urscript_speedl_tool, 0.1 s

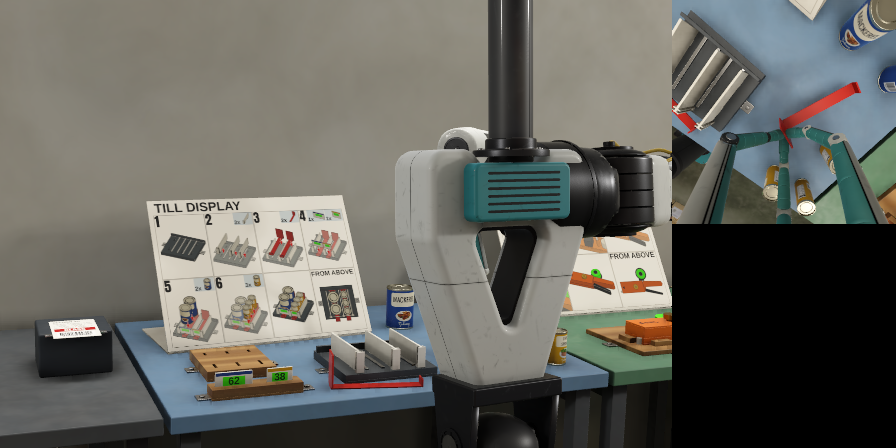R 231 384 1701, 0 100 1, 85 0 53, 0, tips 0 -4 199, 7 5 199, -4 2 199. Base. Camera 1298, 0 14 99, 100 -2 0

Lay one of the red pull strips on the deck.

speedl(in_tool([0.002, -0.099, -0.019, -0.02, 0.01, 1.79]), a=5)
rq_move(233)
set_thumb([0.000, 0.000, 0.000])
set_index([0.000, 0.000, 0.000])
set_middle([0.000, 0.000, 0.000])
set_base([0.000, 0.000, 0.00])
